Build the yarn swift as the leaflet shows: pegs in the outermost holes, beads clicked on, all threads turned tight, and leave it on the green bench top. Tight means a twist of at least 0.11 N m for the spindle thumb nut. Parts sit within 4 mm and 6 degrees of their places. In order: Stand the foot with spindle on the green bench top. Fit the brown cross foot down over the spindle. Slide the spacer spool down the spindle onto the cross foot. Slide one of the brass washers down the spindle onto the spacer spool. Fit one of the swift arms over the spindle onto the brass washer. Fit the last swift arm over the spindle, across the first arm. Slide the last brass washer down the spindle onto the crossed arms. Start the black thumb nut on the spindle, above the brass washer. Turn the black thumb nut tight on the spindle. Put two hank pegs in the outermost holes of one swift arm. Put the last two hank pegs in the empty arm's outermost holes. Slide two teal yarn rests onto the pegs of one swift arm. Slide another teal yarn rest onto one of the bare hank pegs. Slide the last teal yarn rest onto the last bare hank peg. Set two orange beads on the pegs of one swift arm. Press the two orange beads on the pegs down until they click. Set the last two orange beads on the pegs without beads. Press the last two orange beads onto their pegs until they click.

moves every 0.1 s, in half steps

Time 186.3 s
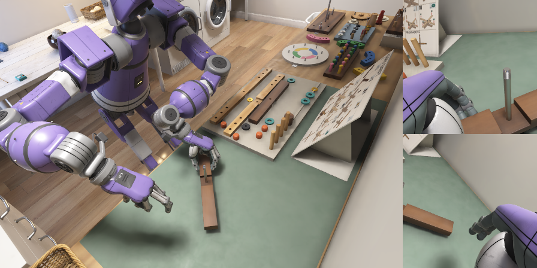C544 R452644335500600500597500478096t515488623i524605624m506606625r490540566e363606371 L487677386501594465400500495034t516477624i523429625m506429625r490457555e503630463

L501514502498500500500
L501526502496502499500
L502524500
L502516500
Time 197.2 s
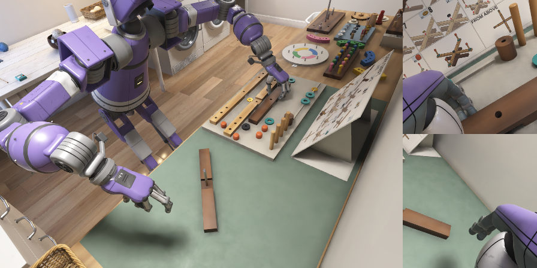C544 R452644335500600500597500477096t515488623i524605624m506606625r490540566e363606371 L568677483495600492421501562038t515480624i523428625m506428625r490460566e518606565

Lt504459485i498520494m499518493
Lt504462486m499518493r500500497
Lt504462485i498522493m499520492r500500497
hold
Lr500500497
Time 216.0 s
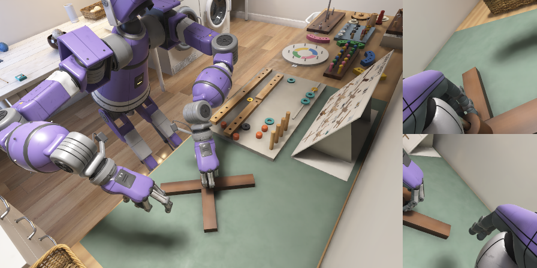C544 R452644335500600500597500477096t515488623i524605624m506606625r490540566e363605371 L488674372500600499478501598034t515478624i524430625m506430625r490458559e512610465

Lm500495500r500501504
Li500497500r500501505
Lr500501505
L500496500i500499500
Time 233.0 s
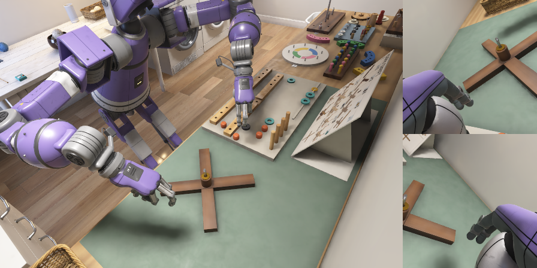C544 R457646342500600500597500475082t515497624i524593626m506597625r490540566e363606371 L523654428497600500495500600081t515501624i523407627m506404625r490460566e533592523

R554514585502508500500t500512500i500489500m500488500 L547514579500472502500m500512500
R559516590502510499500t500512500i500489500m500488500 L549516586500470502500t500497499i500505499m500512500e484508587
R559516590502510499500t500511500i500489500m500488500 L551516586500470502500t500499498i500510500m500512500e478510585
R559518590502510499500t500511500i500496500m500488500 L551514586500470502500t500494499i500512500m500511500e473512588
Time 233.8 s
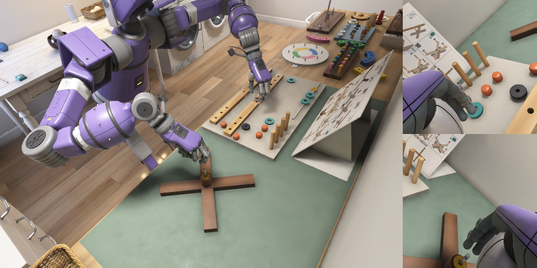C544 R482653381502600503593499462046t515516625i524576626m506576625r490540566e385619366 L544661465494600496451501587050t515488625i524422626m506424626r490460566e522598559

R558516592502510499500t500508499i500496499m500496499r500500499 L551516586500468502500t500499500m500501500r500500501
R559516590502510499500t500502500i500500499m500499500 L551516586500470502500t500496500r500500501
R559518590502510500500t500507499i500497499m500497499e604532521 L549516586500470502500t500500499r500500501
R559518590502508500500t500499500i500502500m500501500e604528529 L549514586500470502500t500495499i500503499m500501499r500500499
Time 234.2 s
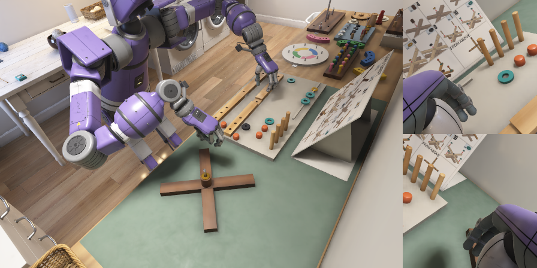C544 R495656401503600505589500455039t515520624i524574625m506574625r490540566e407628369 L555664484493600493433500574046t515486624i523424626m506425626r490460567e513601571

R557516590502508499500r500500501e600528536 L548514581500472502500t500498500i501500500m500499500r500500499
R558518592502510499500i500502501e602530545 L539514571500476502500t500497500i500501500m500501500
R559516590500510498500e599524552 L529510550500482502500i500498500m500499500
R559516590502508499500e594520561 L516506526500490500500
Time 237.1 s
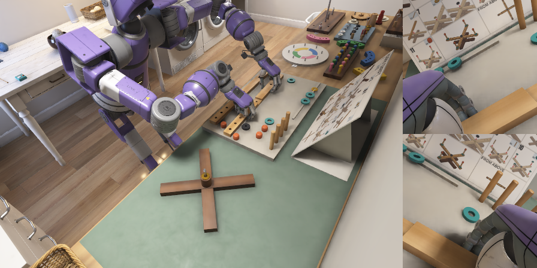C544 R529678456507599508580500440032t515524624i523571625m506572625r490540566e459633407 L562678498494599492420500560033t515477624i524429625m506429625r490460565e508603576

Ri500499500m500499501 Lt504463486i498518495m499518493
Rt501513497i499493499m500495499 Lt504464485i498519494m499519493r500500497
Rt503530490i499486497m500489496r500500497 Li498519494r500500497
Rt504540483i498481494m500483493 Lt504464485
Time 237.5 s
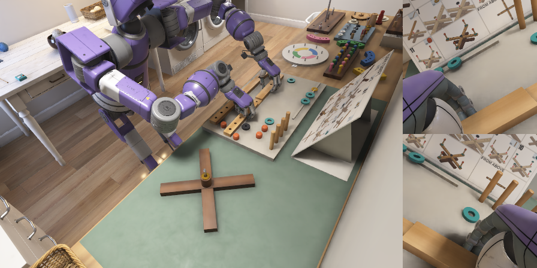C544 R529678456507599508580500440029t515526624i523570625m506570625r490540565e459633407 L562679498494599492420500560028t515473623i523431625m506430624r490460562e508603576

Rt504537484i498480494 Li498519494r500500497
Rt504537484i497479493m499481492r500500497 Lr500499497
hold
Rr500500497
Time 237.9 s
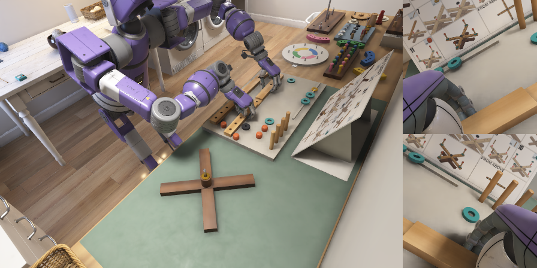C544 R529679456507599508580499440028t515527624i523570625m506570625r490541561e459633407 L562679498494599492420500560028t515473624i523431625m506431624r490459558e508603576

R500496500t504536485m499482493r500501497 L500496500r500499498
R500478498 L500478500
R501456496500498500500t504534486i499480494m499483493r500501498 L498456500500496500500
R503438480500492500500i499481494r500501498 L492436492500492500500
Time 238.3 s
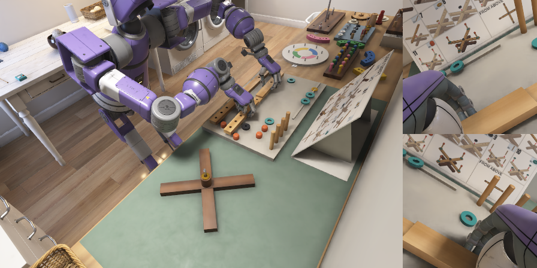C544 R530674455507599508580499440028t515527624i523569625m506570625r490542558e459631406 L562674498494599492419500559028t515473624i523431625m506430624r490458556e507603577

R503432462500486500500t504533487m500484494e493460459 L483432475500488500500
R502448433500484500500t503532487i498482495r500501499e476464439 L478450447500484500500
R497472409500486500500t503532488r500501499e457478428 L473474424500484500500
R495488400500486502500e447486430 L471484413500486500500
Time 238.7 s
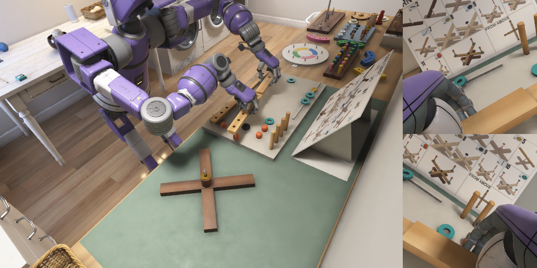C544 R530663442506599509586499449028t516527624i524569625m507570625r490543556e454625394 L557663488495599491414500550028t515473624i523431625m506431624r490458556e510602574

R495488400500486500500e443486435 L471486413500486500500
R493486398500486500500t503530488i497483495m499485494e443486439 L470486411500486500500
R493486400502486500500t503530489e443486445 L470488411500486500500
R493486402500486500500i498484495e445484454 L469486413500486500500e550482411
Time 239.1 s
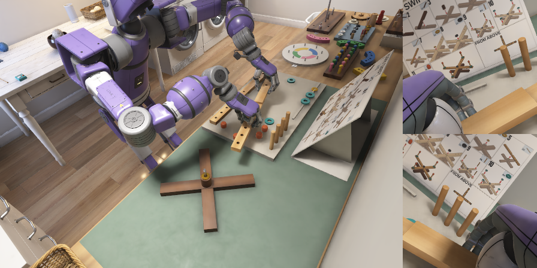C544 R528661420505599510591500458028t516526624i524569625m507570625r490543556e442622381 L551660469496599491409500541028t515473624i523431625m506431624r490458556e523599558

R490486403500486500500t503531488i498483495e448484461 L465486414500486500500e545480406
R486486402500484500500e447484463 L459486412500484500500e541482399
R481488407500484500500e448486467 L454488415500484500500e533488397
R474486410500486500500e447486471 L450486418498486500500e523488394
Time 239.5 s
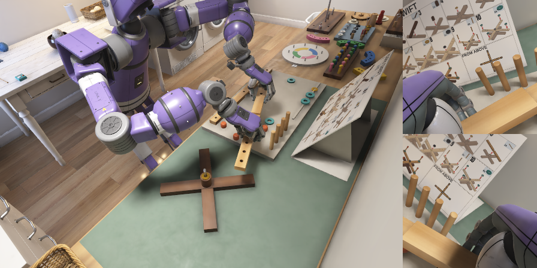C544 R526658399504599510595500469028t516526624i524569625m507570625r490543556e431618373 L543658450497599490405500530028t515473624i523431625m506431624r490458556e531595536

R469484413500486500500e449484473 L443486421498486500500e514488390
R465486416500486500500 L437486421500486500500e507490384
R460486418500486500500 L432486424500486500500e497492382
R454486423500486500500 L428486430500486500500e489490389
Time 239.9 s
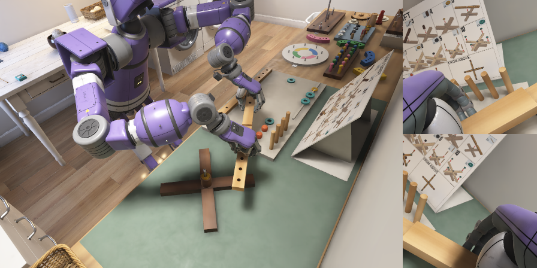C544 R519655382503599511598500478028t516526624i524569625m507570625r490543555e419615368 L531655435498599490402500521028t515473624i523431625m506431624r490458556e533593512

R449488428500484502500 L423486434500486500500
R446486432500484502500 L419484435500486500500
R442486431500486500500 L417486435500486500500
R442488433500486500500 L417488435500486500500e452496390
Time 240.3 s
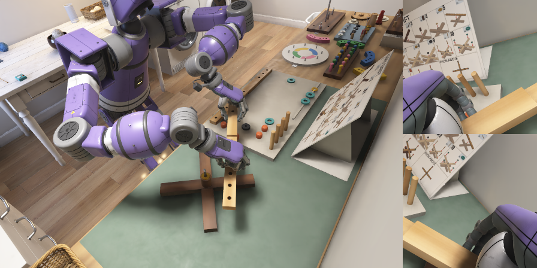C544 R507652365501599511600500490028t516526624i524569625m507570625r490543555e408614365 L512652419499599490400500509028t515473624i523431625m506431624r490458556e528593489

R442488435500486500500 L414488436500486500500e448494399
R442486435500486500500 L414486436500486500500e435484400
R443488437500486502500 L418486437500486500500e429476409
R453488448500488502500 L432488447500488500500e439492430
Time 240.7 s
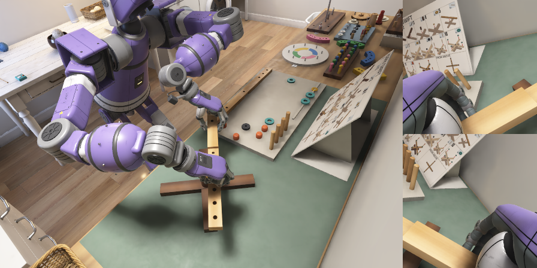C544 R494649351500599511600500501028t516526624i524569625m507570625r490543555e400612364 L494649405500599490400500499028t515473624i523431625m506431624r490458556e514589467

R464490461500490500500 L446492458498490500500e451510447
R480496479 L470496479
L491498494
R502498500
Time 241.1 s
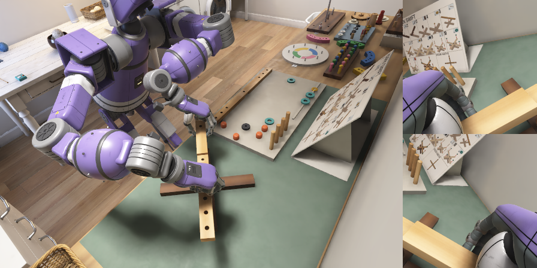C544 R489648345500599511600499505028t516526624i523569625m507570625r490543555e398612364 L486648399501599489400500494028t515473623i523431625m506431624r490458556e508591460

hold
Rt503532488i498482495m499484494 L500500500
hold
R500506500498498501500 L500506500
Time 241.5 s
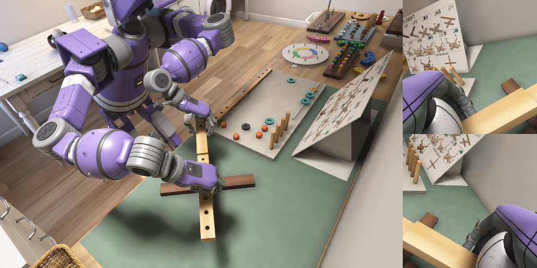C544 R489648345500599511600500505028t516526624i524569625m507569625r490543555e398612364 L487648399501599489400500494028t515473623i523431625m506431624r490458556e508591460

R500518500 L500518500500500502500
R500526500500500502500 L500528498
R500528498500500502500 L500528498500498502500
R500528498 L498528500
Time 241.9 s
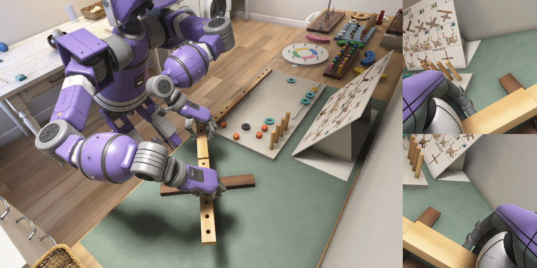C544 R489654345499599510600501506028t516526624i524569625m507569625r490543555e398613364 L487654399499599489400498493028t515473623i523431625m506431624r490458556e508594460

R500528500t503531488i498483495m499485494 L498528500e500534498
R500526500 L500526500e500538498
R500520500 L500520500
R500518500 L500518500
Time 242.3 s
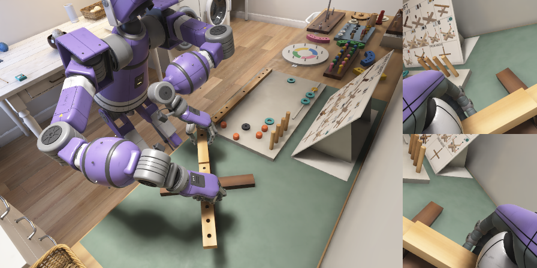C544 R489659345498599510600501506028t515526624i523569625m506569625r490543555e398615365 L486659399499599489400499493028t515473623i523431625m506431624r490458556e508600460

R500518500 L500520500e501522502
R500522500 L500522500e498528500
R500524500 L500524500e500530502
R500526500 L500526500e500526502
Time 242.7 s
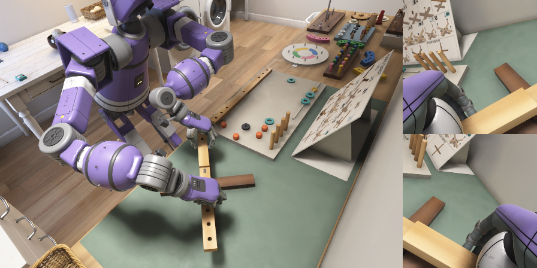C544 R489664345498599510600501506028t515526624i523569625m506569625r490543555e398617365 L486664399499599489400498493028t515473623i523431625m506431624r490458556e508605460

R500522500 L500524500
R500516500 L500516502
hold
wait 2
Rt502524492i499487496m499488495 L500502500t503472490i499514496m500514495r500499500
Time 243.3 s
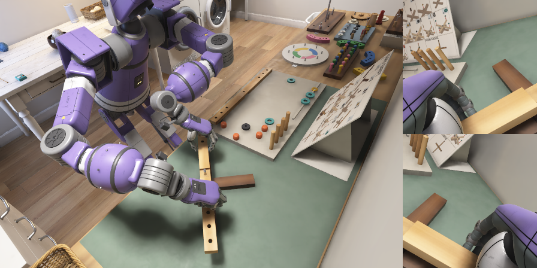C544 R489666345499599510600501506028t515526624i523569625m506569625r490543555e399618365 L486667399499599489400499493028t515473624i523431625m506431624r490458556e508608460

Rt501508498i500496499m500496499 Lt501490498i500505499m500505499
R500502500t500499500i500501500m500501500 Lt500501500i500499500m500499500r500501500
Rt500499500i500502500 Lt500501500r500501500
Rt500499500i500502500m500502500 Lt500501500i499498500m500498500
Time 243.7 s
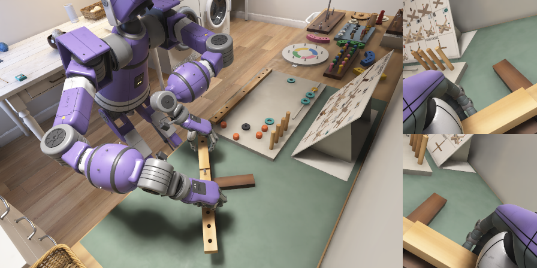C544 R489666345499599510600501506032t515524624i524571625m506571625r490543555e399618365 L486667399499599489400499493032t515476624i523429625m506429625r490458556e508608460

Rt500499500i500502500m500502500 Lt500502500i500498500m500498500
Rt500493500i500505500m500506500r500499502 Lt500507500i500494500m500494500r500500502
Rt500492500i500506500m500507500r500499505 Lt500508500i500494500r500501505
Rt500494500i500503500m500504500r500497507 Lt500505500m500497500r500501505
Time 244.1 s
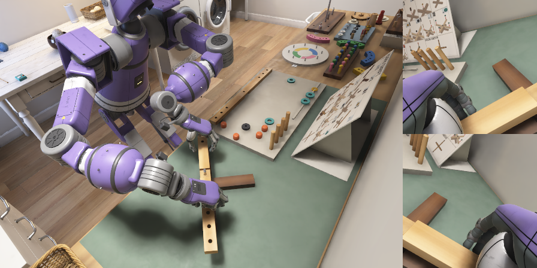C544 R489667345498599510600501506042t515519624i524576625m506576625r490542557e399619365 L486667399499599489400499493042t515481624i523424625m506424625r490458558e508608460

Rt500498500m500500501r500498507 Li500500501r500501506
R500496500m500499500r500499505 L500496500r500501505
R500478500m500499500r500500503 L500478500
R500456502t500501500r500500502 L504460501m500499501r500500503
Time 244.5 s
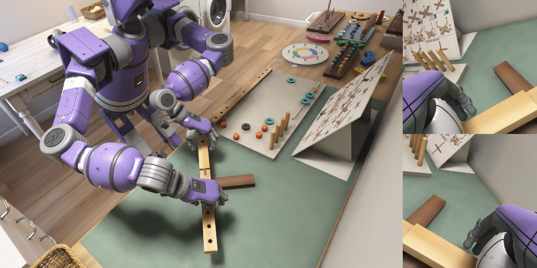C544 R489663345498599510600501506045t515517624i524576625m506576625r490540565e398618365 L486664399499599489400499493044t515483624i523424626m506423625r490460565e508607460

R501434506500506500500m500499500 L518452512500506500500t500499501m500501501r500500501e519462515
R504426517498512500500 L535456527500512500500e535444533
R512452554498516501500 L559474545500514500500m500501500e556454560
R518490589498516501500 L578498560502514500500e565478581
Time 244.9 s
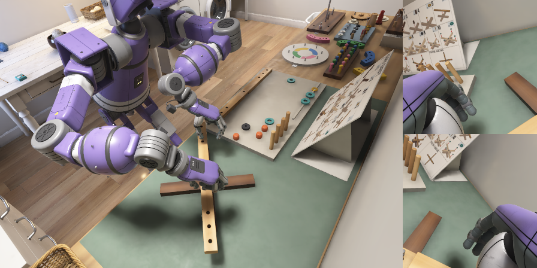C544 R491652353499600509600502497044t515517624i524576625m506576625r490540566e396613364 L496657406499599489400499502043t515482625i523424626m506424626r490460566e515598467

R522508606498518501500 L589508566502516500500e566490596
R521512610498518500500 L591508567500516500500e559492605
R521514610500518500500 L587510566500516500500e551494607
R523516612500518500500e534510502 L589510568500516500500e543502613
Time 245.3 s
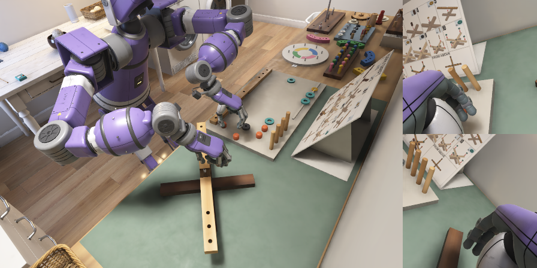C544 R495654374500600507599501485044t515517624i524576625m506576625r490540566e397614364 L513658419498599489401499512043t515482625i523424626m506424626r490460566e528596489

R523514610498516501500 L589508568500514500500e534510617
R524510608498516500500 L586508570500514500500e523508619
R521516610500518500500 L578510576500516500500e513504620
R521514610500518502500 L573508581500516498500e502500620
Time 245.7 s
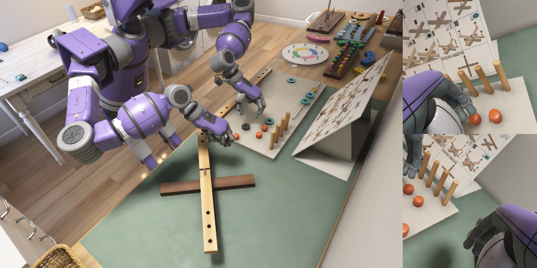C544 R500658401500600505596501471044t515517624i524576625m506576625r490540566e410618366 L533660437496599490403499526043t515482625i523424626m506424626r490460566e534597516

R522514608498516501500 L564508585500516498500e492502619
R524514608498516500500 L556510592500516500500e482506621
R524514608498518500500 L546508599500516500500e470504626
R521512610498518501500 L535508603500516500500
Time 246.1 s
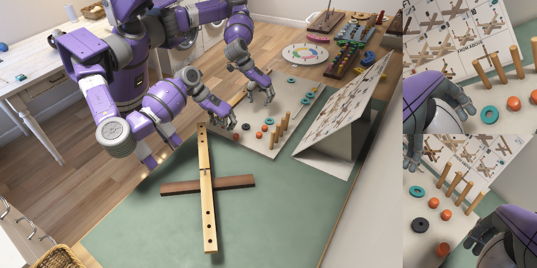C544 R505660421501600504592501460044t515517624i524576625m506576625r490540566e430623374 L544662454496599490407499536043t515482625i523424626m506424626r490460566e530598542

R521514610498516501500 L526508607500516500500
R523514612498516501500e596520580 L519510611500516500500
R522514608498516501500e588510587 L511508608500516500500
R521514610498516500500e587486591 L509508609500516500500
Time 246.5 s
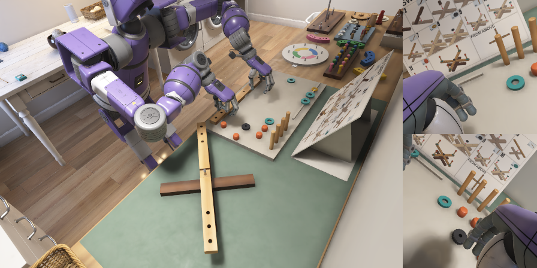C544 R510664448500600502585501448044t515517624i524576625m506576625r490540566e451627392 L548664481494599491413500549043t515482625i523424626m506424626r490460566e516601567

R521514610498518500500e583466592 L509510609500514500500
R520512606498516501500e569476599 L509510609500514500500
R518510589498514501500e548496592 L511508610502516499500
R513510567500510500500e530506573 L509508607502516499500
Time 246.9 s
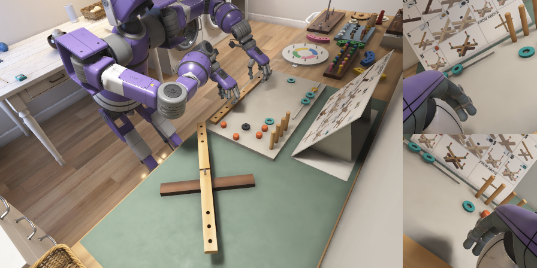C544 R514666469499600500579501438044t515517624i524576625m506576625r490540566e466623413 L550666505494599492419500558043t515482625i523424626m506424626r490460566e497604584

R508504535 L508506588500512500500
R502500511 L505504565500510500500
R500500500 L504504536
R500500498500500500500 L502502511
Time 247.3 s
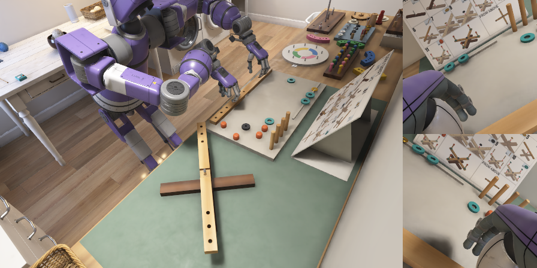C544 R514667472500600500578500437044t515517624i524576625m506576625r490540566e468623417 L551667516494599491422500563043t515482625i523424626m506424626r490460566e486604590

hold
R500500500
R500504500 L500504500
R500526502 L499524498
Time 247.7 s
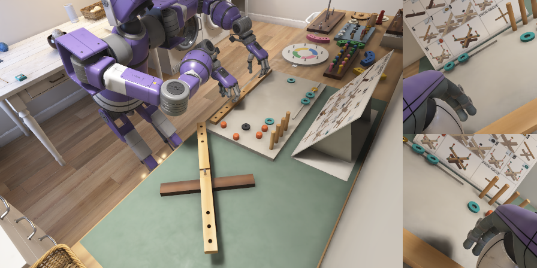C544 R515668472500600500578500437044t515517624i524576625m506576625r490540566e467624417 L551668516494599492422500563043t515482625i523424626m506424626r490460566e486604590

R501548502 L499546498
R502554500e495516503 L499552498e514506493
R500548500500500498500e489528504 L500546500e514508493
R500528500e489528504 L500528500
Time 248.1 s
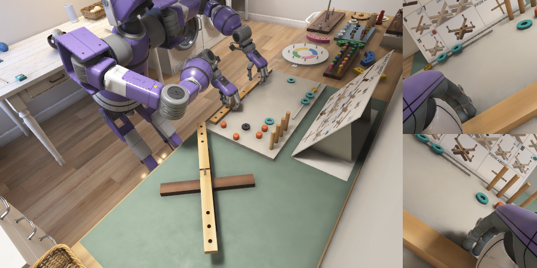C544 R515678472500600500578500437044t515517624i524576625m506576625r490540566e466628418 L551678516494599492422500563043t515482625i523424626m506424626r490460566e489604588

hold
hold
Rt500502500i500497500m500498500 Lt500496500i501504500m500503500
Rt500508500i500492500m500492500 Lt500491500i501509500m500509500
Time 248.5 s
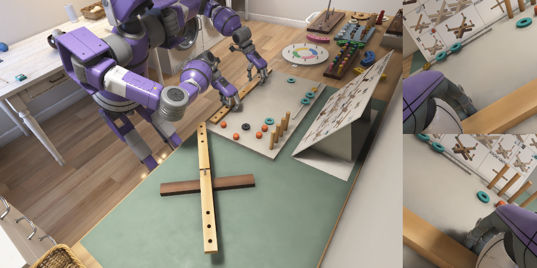C544 R515678472500600500578500437042t515518624i524575625m506575625r490540566e465630418 L551679516494599492422500563040t515480625i524426626m506425626r490460566e489604588

Rt500502500i500497500m500498500 Lt500495499i500503499m500503499
Rt500511498i499496499m500495499r500500499 Lt501482496i499509498m500509498r500500498
Rt502523494i499491498m500491497r500500497 Lt503470490i498514496m499513495r500500497
Rt503537486i498482495m499482493 Lt504461484i498520494m499519493
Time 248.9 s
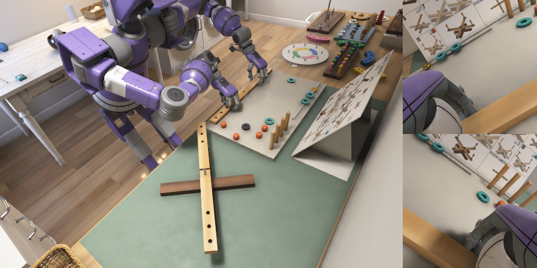C544 R515678472500600500578500437029t515526623i523570625m506570625r490540564e465630418 L551679516494599492422500563029t515474624i524430625m506430625r490460564e489604588

Rt504536485i498480494m499481492r500500497 Lt504463484i498520494m499519492r500500497
Ri498479494m499480492r500500497 Lt504463484i498521494m499520492r500500497
Rt504535485
Ri498480494r500500497 Li497521493r500500497
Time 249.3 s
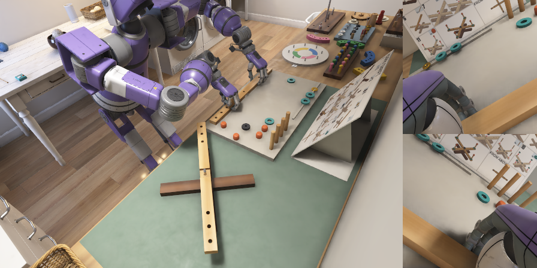C544 R515678472500600500578500437028t515527624i524569625m506569625r490540561e465630418 L551679516494599492422500563028t515473624i524431625m505431625r490460560e489604588

Rr500501497 Lt504464485i497520494m500519493
R500496500 L500496500t504468487i498518495m500517494r500499497
R498478500500502500500 L502476499500502500500t503469488i498517495m500516494
R498454501500504500500t504534486i498481494m500482493r500501498 L502452499500504500500t503471489i498516495m500515494r500499498
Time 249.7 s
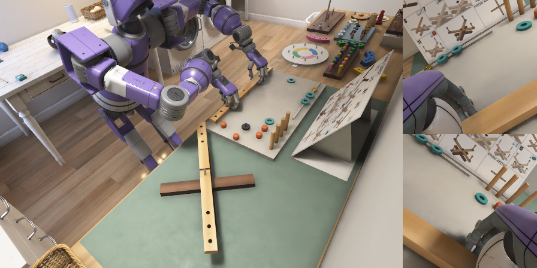C544 R515675472500600500577500437028t515527624i523569625m506569625r490541558e465630418 L551675516494599492423500563028t515474624i523431625m506431625r490459557e489604588

R492428506500508500500e516468510 L505428495500508500500t502473491i498515496m500514495r500499499
R488408507500514500500e526438512 L509410490500512500500t502474491i499514496m499513495
R485404494500516500500t503533487i498482495r500501499e525412498 L508404473500516500500t502475491r500499499
R481414477498516501500e517398481 L505412454500518500500r499499499
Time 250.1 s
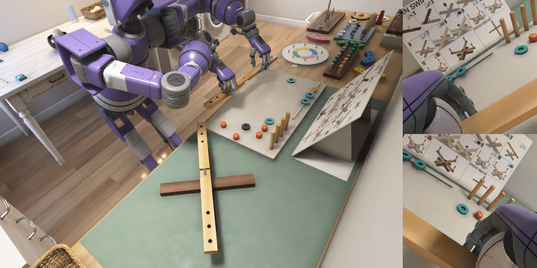C544 R512657472501600500571500430028t515527624i523569625m506569625r490543556e470617419 L552656512493599492429500571028t515474624i524431625m506431625r490458556e489604589

R475440451500518502500t503532487m499483494e501408461 L500438424502520500500
R469466431500520500500i498483495e485422443 L495468400502520500500t502470489i498515495m500515494
R468486416500520500500t503531488e473428432 L492486387500518500500t503467487i498517495m500516494
R469496414500518502500m499484493e468428437 L489496389500516500500t503466486m500517493
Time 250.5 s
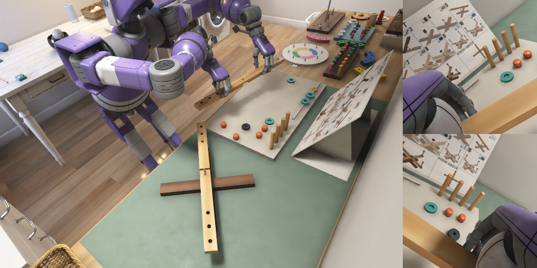C544 R506650457501600500560500420028t515527624i523569625m506569625r490543556e467599408 L551650491492600494440500580028t515474624i524431625m507431625r489457556e503601580

R469500413500516502500e459424437 L488500388500516502500t503465486i498518495m499517493
R471498413500516502500t503530489i499484495m500484494e455428440 L488500388498516500500
R471498413500516500500e452452443 L486500388498516500500t503467487
R469500414500516500500e450478443 L485500390500516500500t503468488i498517495m499516494
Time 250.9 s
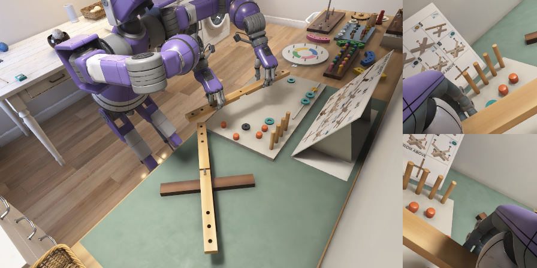C544 R499650438501600500551500414028t515526624i524569625m507569625r490543556e458586395 L548650467491599495450499586028t515474624i524431625m506431625r489457556e518598564

R467500414500516502500e446488442 L481500389500516500500t503469488i498516495
R464500417500516502500e444476450 L479500390498516500500t502470489m500515494
R462498417498516500500e439472453 L475500389498516500500t502471489i498515495m500514494
R461498421498514500500e439488455 L472498393500514500500i498515496
